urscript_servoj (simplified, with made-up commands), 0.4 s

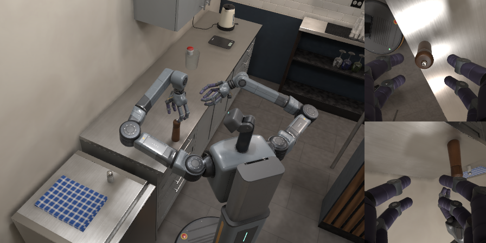R joints 89 66 -73 119 119 -53 -116, 623 -59 1153, 21 79 -57, -97 26 0, 49, tips 22 -34 176, 22 34 176, -22 34 176, -22 -34 176. L joints 106 51 -88 99 -77 104 69, 545 151 1128, 0 0 -100, 94 34 0, 75, tips 22 47 176, 22 -47 176, -22 -47 176, -22 47 176. Torso joints 608. Camera -801 678 2449, 67 -28 -69, -33 -94 7
right: servoj([1.5520, 1.1539, -1.2770, 2.0697, 2.0844, -0.9293, -2.0297])
right: rq_move(173)
right: set_thumb([0.022, -0.034, 0.176])
right: set_index([0.022, 0.034, 0.176])
right: set_middle([-0.022, 0.034, 0.176])
right: set_ring([-0.022, -0.034, 0.176])
left: servoj([1.8578, 0.8906, -1.5289, 1.7241, -1.3461, 1.8067, 1.2095])
left: rq_move(128)
left: set_thumb([0.022, 0.047, 0.176])
left: set_index([0.022, -0.047, 0.176])
left: set_middle([-0.022, -0.047, 0.176])
left: set_ring([-0.022, 0.047, 0.176])
set_torso([0.608])

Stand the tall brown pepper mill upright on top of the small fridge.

right: servoj([1.5514, 1.1537, -1.2767, 2.0687, 2.0854, -0.9293, -2.0308])
right: rq_move(172)
left: servoj([1.8429, 0.9037, -1.5323, 1.7399, -1.3567, 1.7848, 1.2089])
left: rq_move(127)
left: set_index([0.022, -0.048, 0.176])
left: set_middle([-0.022, -0.048, 0.176])
left: set_ring([-0.022, 0.048, 0.176])
